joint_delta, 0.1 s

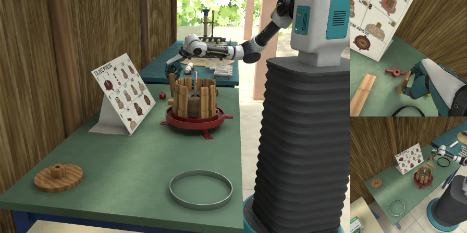R joints 9 42 93 22 -70 37, 478 -514 116, 0 2 -100, 84 -54 -1, 17, tips 15 25 124, 15 70 125, 6 43 67, -9 41 61, -21 40 55. Torso joints 368. Base. Camera 908 1167 560, -24 -90 -36, -97 25 0

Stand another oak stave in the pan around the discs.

R489485530433444614485t501505499i501495499m500500500r500500500l501500501
